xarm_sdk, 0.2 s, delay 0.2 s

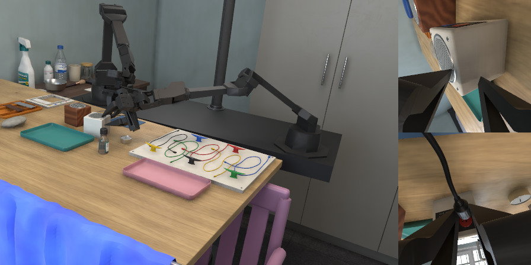R 395 -187 60, 63 10 -77, -15 99 0, 13. L 482 -152 67, 29 -81 -51, 27 58 -77, 31. Camera 1532 618 515, -87 -35 -34, -40 91 11
right.set_servo_cartesian([395.4, -187.2, 60.2, 179.8, 39.7, -171.4])
right.set_gripper_position(162)
left.set_servo_cartesian([482.0, -152.0, 67.5, -123.4, 22.4, -174.7])
left.set_gripper_position(398)

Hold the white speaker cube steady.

right.set_servo_cartesian([400.4, -191.0, 60.1, 179.4, 40.1, -169.7])
right.set_gripper_position(33)
left.set_servo_cartesian([482.1, -152.0, 67.2, -123.4, 22.4, -174.7])
left.set_gripper_position(378)
